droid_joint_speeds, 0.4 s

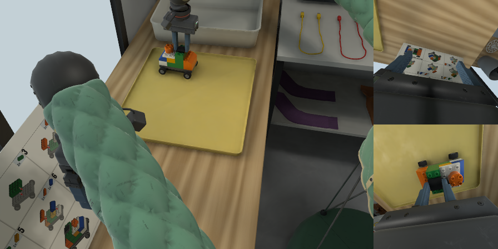R joints 117 56 -115 102 -77 85 -41, 775 -363 107, 1 0 -100, 99 -12 1, 31. L joints 119 51 -99 96 109 -101 45, 774 322 287, 0 0 -100, 0 100 0, 110. Torso joints 451. Camera 539 631 780, 15 -67 -73, -98 -20 -3

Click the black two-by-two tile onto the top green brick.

[0.02, 0.00, 0.02, -0.01, 0.03, 0.03, -0.01, 0.58, 0.00, 0.00, 0.00, 0.01, 0.00, 0.00, 0.00, 0.00, 0.000]
